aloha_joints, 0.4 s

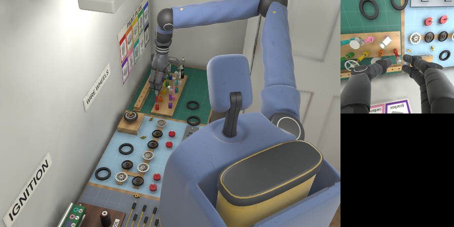R joints 120 33 -116 104 -68 27 31, 753 -126 146, -5 14 -99, -64 75 13, 26, tips 0 -25 177, 15 23 178, -15 24 178. Torso joints 559. Base. Camera -551 519 1249, 66 -36 -66, -47 -88 1
[2.097, 0.572, -2.026, 1.821, -1.192, 0.470, 0.543, 0.17, 0.000, -0.025, 0.177, 0.015, 0.023, 0.178, -0.015, 0.024, 0.178, 0.559, 0.000, 0.000, 0.000]

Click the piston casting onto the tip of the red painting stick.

[2.179, 0.483, -2.104, 1.643, -1.271, 0.555, 0.251, 0.17, 0.000, -0.025, 0.177, 0.015, 0.023, 0.178, -0.015, 0.023, 0.178, 0.559, 0.000, 0.000, 0.000]
